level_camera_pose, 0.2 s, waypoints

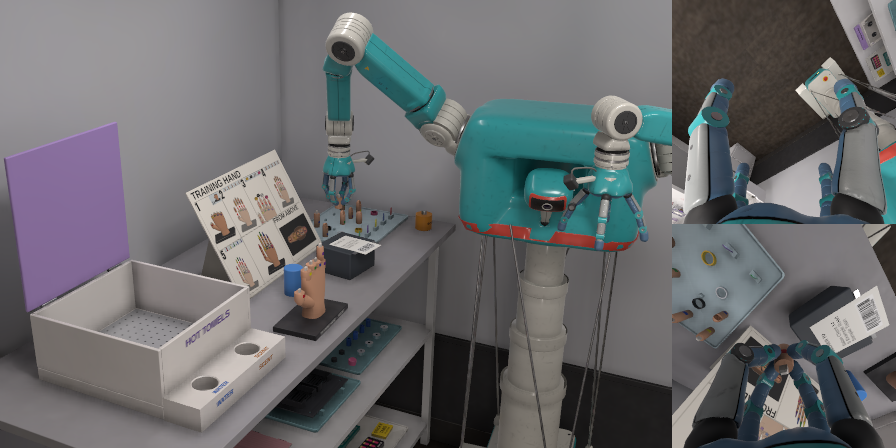R 8 758 2149, -1 100 0, -43 -1 -90, 13, tips 0 -14 122, 14 0 123, 0 13 122, -13 0 122. L 494 572 1452, 0 100 0, -93 0 36, 126, tips 0 73 123, 73 0 123, 0 -73 123, -73 0 123. Base. Camera 921, 0 36 93, 100 0 0
R502690787499600500457499410013t500500500i500500500m500500500r500500500 L624643613500600500407500536126t500500500i500500500m500500500r500500500 B500500500

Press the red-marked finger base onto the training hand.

R497685762498600499437498422000t500515491i477500486m500479487r523500485
